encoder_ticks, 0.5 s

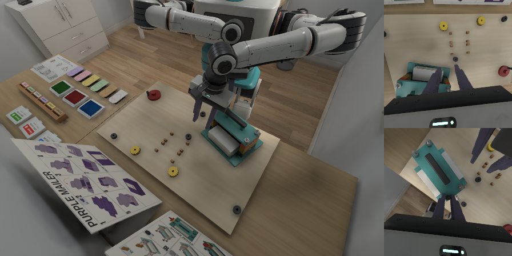R joints 109 1 -93 99 -83 82 -100, 380 88 160, 20 7 -98, 30 -95 0, 17. L joints 114 21 -107 84 -64 74 50, 513 45 175, 6 -18 -98, -13 -98 17, 43. Torso joints 308. Base. Camera 877 203 681, -52 -29 -81, -42 91 -5
3292,2064,990,3178,1100,2983,913,17,3343,2292,829,3002,1314,2891,2618,43,308,0,0,2048

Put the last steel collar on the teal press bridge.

3280,2063,978,3183,1086,2972,919,0,3342,2292,829,3001,1314,2891,2618,43,309,0,0,2048
